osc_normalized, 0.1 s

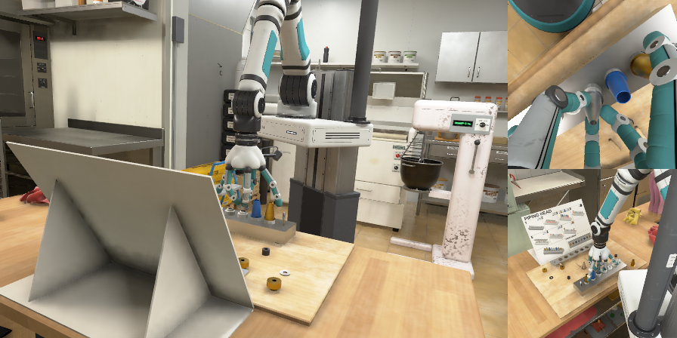R 396 260 95, 0 0 -100, 83 56 0, 17, tips 0 -16 146, 90 -29 145, 10 14 147, -10 13 146, -99 -32 141. Base. Camera 830 1071 361, -48 -85 -19, -87 48 6

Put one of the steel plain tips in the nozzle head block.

[0.000, -0.003, -0.007, 0.009, -0.001, 0.001, 0.98, 0.000, 0.000, 0.000, 0.000, 0.000, 0.000, 0.000, 0.000, 0.000, 0.000, 0.000, 0.000, 0.000, 0.000, 0.000, 0.000, 0.000, 0.000]
